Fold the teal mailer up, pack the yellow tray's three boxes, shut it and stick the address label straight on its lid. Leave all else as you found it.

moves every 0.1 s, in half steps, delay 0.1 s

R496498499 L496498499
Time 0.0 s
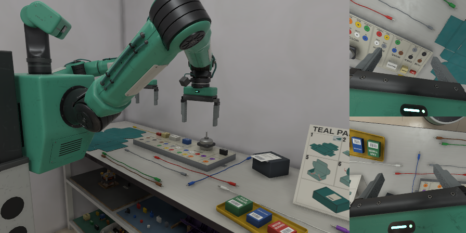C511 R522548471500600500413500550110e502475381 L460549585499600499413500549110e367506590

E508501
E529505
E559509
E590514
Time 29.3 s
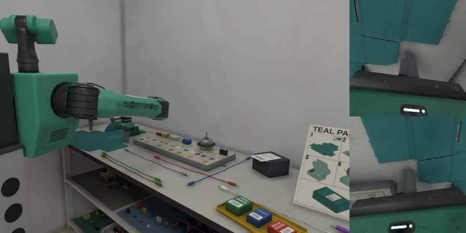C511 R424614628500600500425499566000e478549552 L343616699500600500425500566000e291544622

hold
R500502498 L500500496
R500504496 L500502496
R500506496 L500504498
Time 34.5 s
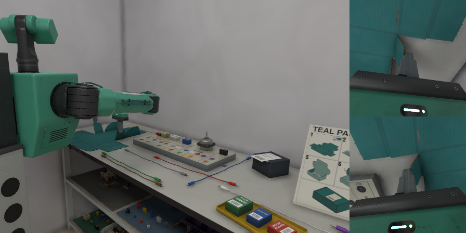C511 R411602640500600499425500566000e464544563 L357603688499600500425499566000e289539623

R461516530 L540514462e520504502
R467526527e448510519 L535524467
R472532523502500500500e452510515 L531532471
R478534518 L524536478
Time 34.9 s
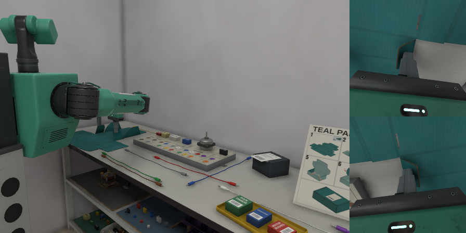C511 R402605647500600500425500566000e452545568 L365606680499600500425499566000e292540623

R485534511 L515534485
R493526505 L509526489
R498516502 L505514492
L502504496
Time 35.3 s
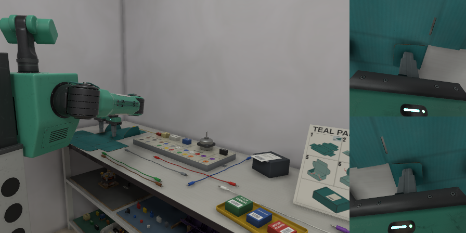C511 R398612651500600500425500566000e445548570 L369613676499600500425500566000e294543623

R500500498
hold
hold
hold
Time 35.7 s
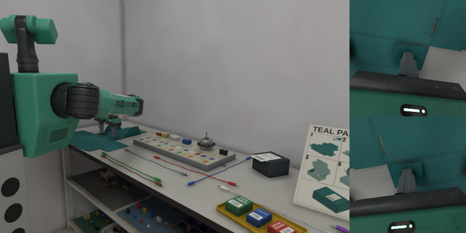C511 R398613651500600500425500566000e445549570 L369614676499600500425500566000e294544623

hold
hold
L502500498
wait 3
R501464492 L498472496498500498500
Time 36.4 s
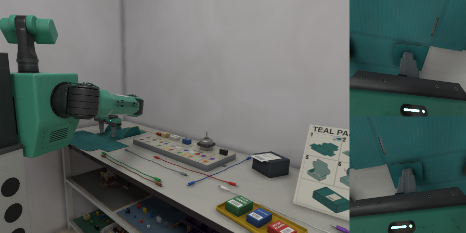C511 R398613651500600500425500566000e445549570 L370615676499600500425500567000e294544623

R497434486500500500513 L495444493496500496500
R482438462 L487426485495500491500
R460464438500500500529e525484494 L476428474491498489500
R451502429 L460450456487498487500
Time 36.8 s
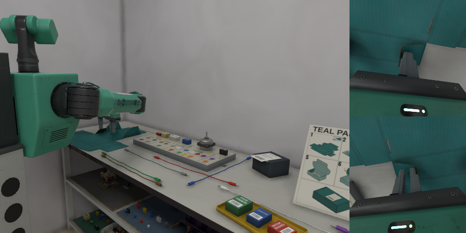C511 R396604647500600500425500566013e449545570 L368605675503600497425504566000e290541623

R448538433 L450474439485500485500e417498484
R466556457 L442494432489500489500
R486554481 L438504434494500495500
R497538492 L438512436500500500500
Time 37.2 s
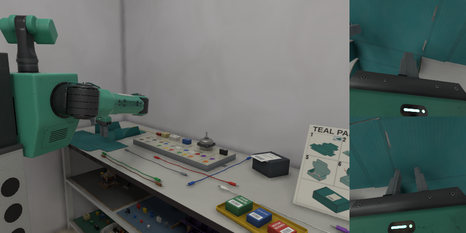C511 R386610635500600500425500566030e451548568 L357598663513599489426517565000e271539619

R501520494500500500503 L438516436504500502500
R500508498 L438516436506500505500
R500506498 L440516434506500505500e435496466
R500508498 L446516431512500503500
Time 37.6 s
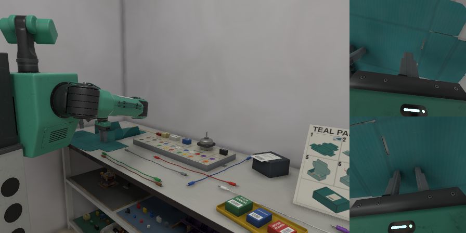C511 R385616634501600500425500566033e451552568 L343601650512599491426514565000e254541612

R502512498 L453514429516500502500
L457516428518498500500
R500512496 L459516428520498500500
R493512491 L457516428520498502500
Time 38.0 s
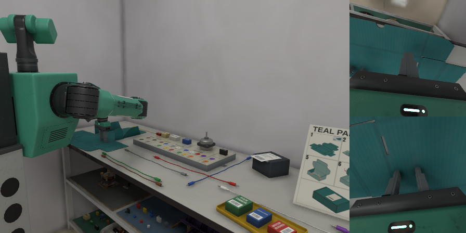C511 R385616634501600500425500566033e450552568 L332605634511599503425506566000e239540602

R485512487 L457514428518498500500
R474512477 L460520432518500500500
R466512473 L466530440516500502500
R466512473 L481536464510500501500
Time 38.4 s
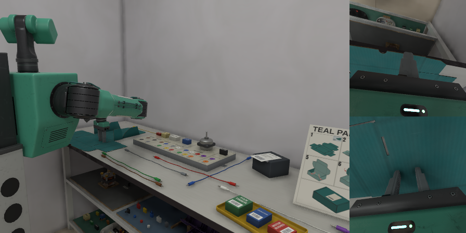C511 R382616631501600501425500566033e449552568 L321610617510597520424494565000e225540588

R470512475 L497540490
R479512484 L502544500e509506511
R491512491 L504540502e511510511
L502522500e507508507
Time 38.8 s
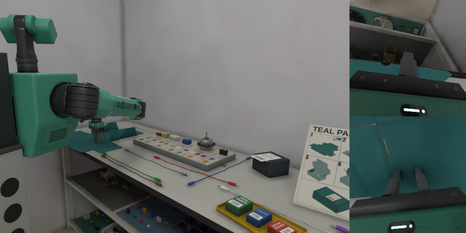C511 R377616628501600501425500566033e448553568 L320618614510597523424492565000e225542589

Re498502500 L500506500
hold
hold
hold
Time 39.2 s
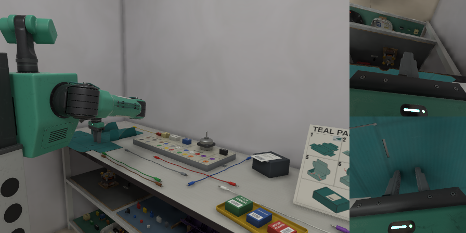C511 R377616628501600501425500566033e448552568 L320621615510597523424492565000e226543589

L504498500
L506498503
L506498505
L507498507
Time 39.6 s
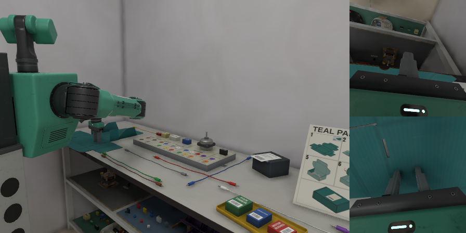C511 R377616628501600501425500566033e448552568 L321621615510597523424493565000e227543590

L507498507
L506498505
L506498505
L507498507
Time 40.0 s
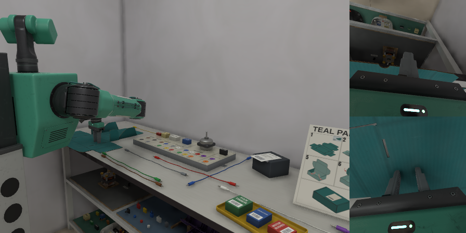C511 R377616628501600501425500566033e448552568 L322621617510597523424493565000e228543591

L507498507
L506498505
L506498505
L508498505
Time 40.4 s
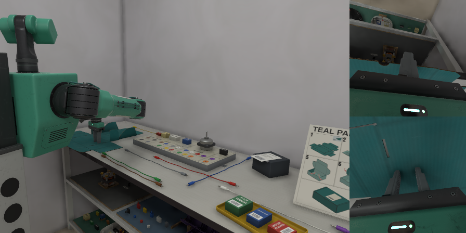C511 R377616628501600501425500566033e448552568 L324621619510597523424493565000e229544593

R500498498500500500500 L500498498
L500498498
hold
hold
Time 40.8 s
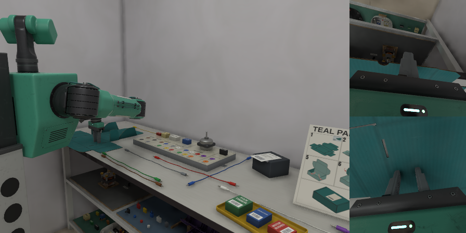C511 R377616628501600500425500566033e448552569 L323621619510597523424493565000e229544592

hold
hold
R502500498 L500498498502500498500
R502508498 L500502504513502489500
R502516498 L499506510524504480500
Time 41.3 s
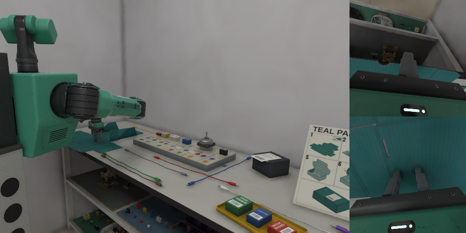C511 R377616628501600501425500566033e448552568 L324621619512596525424493565000e229544592

R500518498 L501506508528504479500
L503502506528500479500
L506496505524500480500
L504488502518500484500
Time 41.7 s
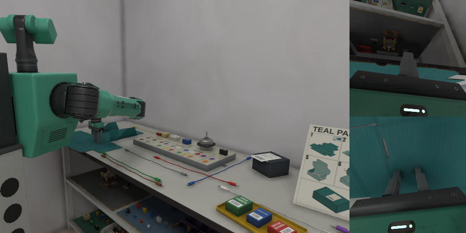C511 R377616628501600501425500566033e448552568 L324622621529585545424491564000e222544584

L504480500509500491500
L504472502502500498500
L505464507488504503500
L507458509475508506500
